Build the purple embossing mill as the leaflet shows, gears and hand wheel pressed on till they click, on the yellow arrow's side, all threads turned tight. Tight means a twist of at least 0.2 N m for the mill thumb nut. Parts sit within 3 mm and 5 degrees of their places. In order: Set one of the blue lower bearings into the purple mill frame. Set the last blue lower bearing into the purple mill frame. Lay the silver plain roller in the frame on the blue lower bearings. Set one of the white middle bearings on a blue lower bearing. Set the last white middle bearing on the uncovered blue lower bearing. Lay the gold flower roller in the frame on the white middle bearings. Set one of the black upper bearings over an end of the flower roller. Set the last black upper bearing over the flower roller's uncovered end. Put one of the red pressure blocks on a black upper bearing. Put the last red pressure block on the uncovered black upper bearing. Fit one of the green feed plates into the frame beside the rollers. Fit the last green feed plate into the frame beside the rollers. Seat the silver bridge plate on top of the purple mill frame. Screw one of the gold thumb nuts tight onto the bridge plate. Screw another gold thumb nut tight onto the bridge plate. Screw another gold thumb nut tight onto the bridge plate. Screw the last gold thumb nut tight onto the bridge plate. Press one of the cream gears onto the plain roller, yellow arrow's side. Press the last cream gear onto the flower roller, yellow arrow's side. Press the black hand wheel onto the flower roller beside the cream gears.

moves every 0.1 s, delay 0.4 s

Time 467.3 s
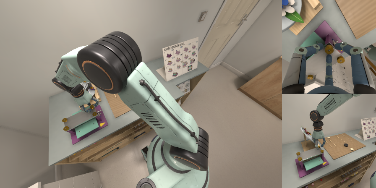C556 R416643323501600500579499438036t500474647i522513646m478513647e483534292

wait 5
R500501500t500505500i496498500m504497500
hold
Rt500505500i496498500m505497500
R500500500500500501500t500505500i496498500m505497500
R500501500t500505500i496498500m505498500
R500501500500503500500t500505500i496497500m505497500
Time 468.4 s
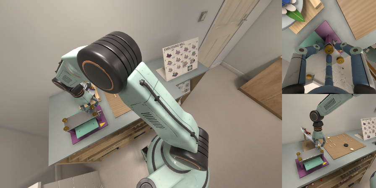C556 R416643323501600500579499439034t500475647i522513646m478513647e483534292

R500501500500523500500t500501500i499499500m503499499
R500501500500543500500t500506497i493495496m509495495
R501501500500552500500t500511494i485492492m515491491
R501500500500555500500t500515492i481491489m517489489
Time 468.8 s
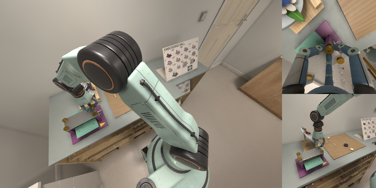C556 R416643323500600500579500439023t500482647i517510647m483509647e484534292

R501500500500555500500i482492490
R500500500500554500500
R500499499500554500500m517491491
R500499499499554500500i483491491
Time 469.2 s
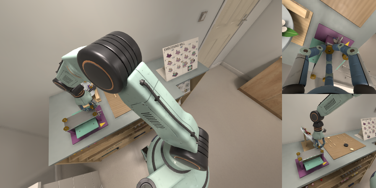C556 R416643323500600500546500411020t500482647i517509646m485509647e483534292

R500499499499554500500
R500499499500554500500
R500499499500555500500
R499499499500554501500
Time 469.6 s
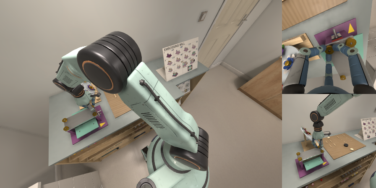C556 R416643323500600500456501410019t500483646i516509646m485507646e483534292

R499499499500554501500
R499499499500554500500
R499499499500554500500
R499499499500554501500i484490491m518492490
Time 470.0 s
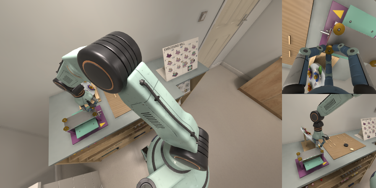C556 R416643323501600500404501472019t500483646i516509646m485507646e483534292

R498499499500553501500
R498499500500554501500
R498499500500555501500
R498499500500555501500
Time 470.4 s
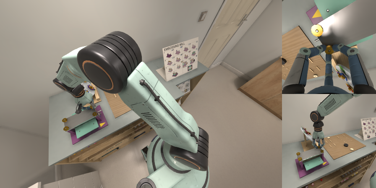C556 R416643323501600500415500552019t500483646i516509646m485507646e483534292

R498499500500554500500
R498499500500554500500
R499499501500553501500
R499499501500555501500
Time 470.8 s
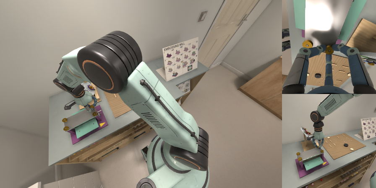C556 R416644323500600500480500598019t500483646i516509646m485508646e483534292

R499499501500555501500
R499499501500554500500
R499499501500555500500
R500499501500550500500
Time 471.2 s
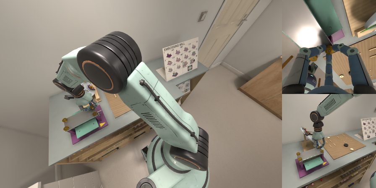C556 R416644322500600500558500582019t500483646i516509646m485508646e483534292

R500499501501531500500
R500499501501511500500i483491490m517491490
hold
hold
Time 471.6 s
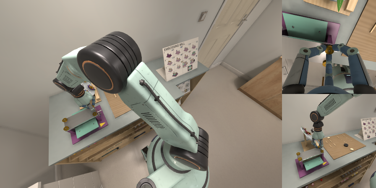C556 R416644322500600500599500512019t500483646i516509646m485508646e483534292

Rt500507497i491495496m509495496
Rt500499500i500499500m501500500
Rt500498500i502501500m498501500
Rt500496500i504502500m497502500
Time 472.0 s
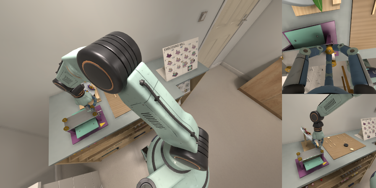C556 R416644322500600500599500484019t500483646i516509646m485508646e483534292

Rt500493500i506504500m494504500
Rt500493500i505503500m493505499
Rt500496500i502502500m496503499
Rm498501500
R500500500500488500500
R500500500500466500500
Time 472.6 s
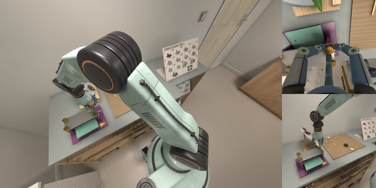C556 R416643323500600501599500484028t500478646i520511646m481510647e483534292

R500500500500451500500m501500500
R500500500500447500500
R500500500500446500500
R500500500500446500500
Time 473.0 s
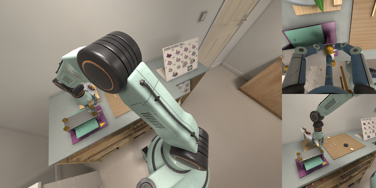C556 R416643323500600501600500492036t500474646i522513646m477513647e483534292

R500500500500446500500
R500500500500446499500
R500500500500446499500
R500500500500446500500
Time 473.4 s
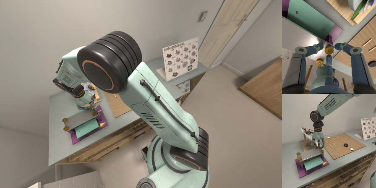C556 R416643323500600501576500565036t500474646i522513646m478513647e484534292

R500500500500446500500
R500500500500445500500
R500500500500445500500
R500500500500446500500
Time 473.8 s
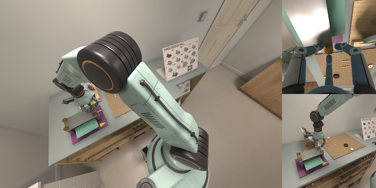C556 R416643323500600500504500600036t500474646i522513646m478513647e483534292

R500500500500446499500
R500500500500446499500
R500500500500446500500
R500500500500446500500
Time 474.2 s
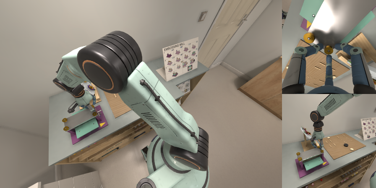C556 R416643323500600500429500571036t500474646i522513646m478513647e484534292

R500500500500447500500
R500500500500446500500
R500500500500446500500
R500500500500446500500
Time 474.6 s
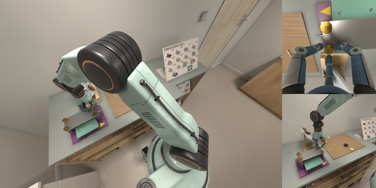C556 R416643323500600500400500495036t500474646i522513646m478513647e484534292

R500500500501446500500
R500500500501446500500
R500500500500446500500
R500500500500445500500
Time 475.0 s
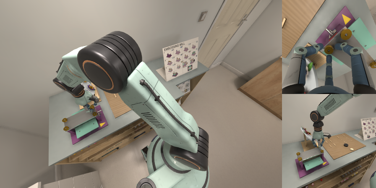C556 R416643323500600500436500423036t500474646i522513646m478513647e483534293

R500500500500446500500
R500500500500447500500
R500500500500458500500
R500499500501480500500
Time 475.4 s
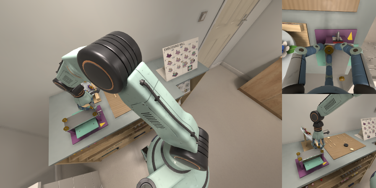C556 R416643323500600500513500401036t500474646i522513646m478513647e483534292

hold
R500500500500500500500
hold
hold
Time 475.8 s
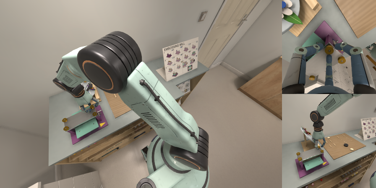C556 R416643323500600500577500437036t500474646i522513646m478513647e483534292

hold
hold
Rt500505500i496497500m504497500
hold
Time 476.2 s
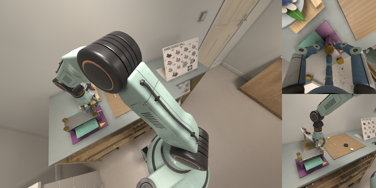C556 R416643323500600500580500440036t500474646i522513646m478513647e483534292

Rt500505500m504497500
R500501500t500505500i496498500m505497500
Rt500505500i496498500m505497500
R500500500500504499500t500505500i496498500m505497500
R500500500499523500500t500502499i497498498m504498498
R500501500499543500500t500507496i490494495m511494494
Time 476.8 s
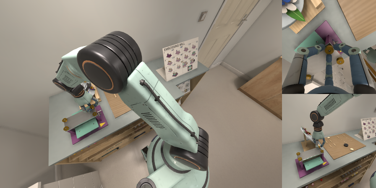C556 R416643323500600500580500440027t500479646i519511646m481511647e483534292

R501500500500552500500t500512493i484491491m516490490
R500500500500554500500t500514493i482491490m517489489
R500500500500554500500i483491491m516489490
R501499500500554500500
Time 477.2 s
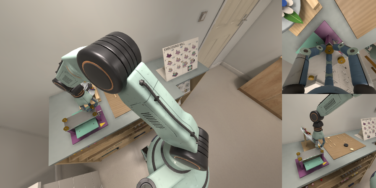C556 R416643323501600500570499429022t500482647i517510647m484510648e483534293

R501499500500554500500i484491491m515489491
R500499500500554500500
R500499499500554500500
R500499499500555500500
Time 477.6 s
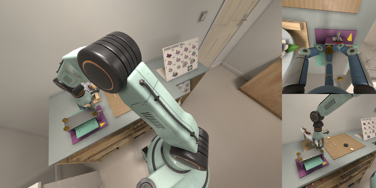C556 R416644323500600500497500400019t500483646i516509646m486509646e483534293

R500499500500554500500
R500499499500554501500
R500499499500554501500
R500499499499554500500i485491491m515488490
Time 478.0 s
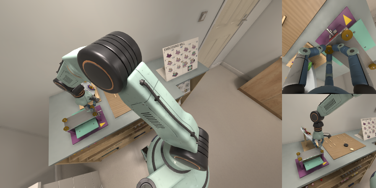C556 R416644323500600500424500435019t500483646i515509646m485509646e483534292

R500499499499554500500
R500499499500554500500
R500499499500554500500
R500499499500553501500
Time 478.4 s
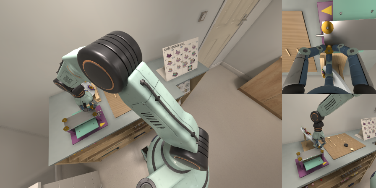C556 R416644322500600500401500512019t500483646i515509646m485509646e484534292

R500499499500555501500i486490491
R500499499500554500500
R499499500500555500500
R499499500500554500500
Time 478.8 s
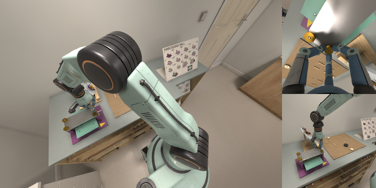C556 R416644322500600500442500581019t500483646i515510646m485509646e483534292

R500499499500554500500i487489492
R499499499500555500500
R499499500500554500500
R499499500501554500500
